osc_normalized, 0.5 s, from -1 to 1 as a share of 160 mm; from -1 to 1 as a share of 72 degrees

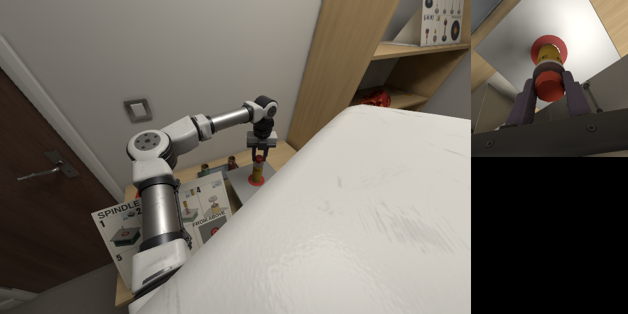R 490 -500 263, -1 -1 -100, -75 -66 1, 34. Base. Camera 227 -62 705, 51 -56 -66, -74 -67 0

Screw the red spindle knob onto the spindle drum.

[0.001, 0.002, -0.001, -0.001, -0.002, -0.796, 1.00, 0.000, 0.000, 0.000]
